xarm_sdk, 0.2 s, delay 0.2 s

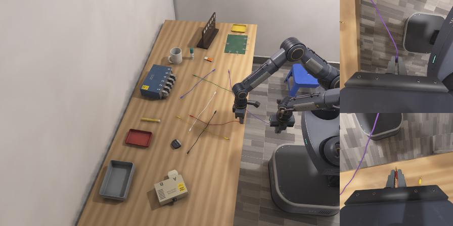R 515 -40 62, -13 18 -98, 21 97 15, 6. L 336 45 104, 0 0 -100, -100 -2 0, 7. Base. Camera 666 850 1372, 17 -57 -80, -99 -12 -12
right.set_servo_cartesian([515.0, -40.0, 61.9, 171.4, -9.2, 169.2])
right.set_gripper_position(50)
left.set_servo_cartesian([336.1, 44.6, 104.1, -180.0, -0.2, -88.8])
left.set_gripper_position(53)
base.move(0.0, 0.0, 0.0)

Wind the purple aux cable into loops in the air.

right.set_servo_cartesian([544.4, 11.1, 48.1, 178.4, -10.4, 156.6])
right.set_gripper_position(0)
left.set_servo_cartesian([331.9, 44.9, 101.6, -180.1, -0.1, -88.6])
left.set_gripper_position(3)
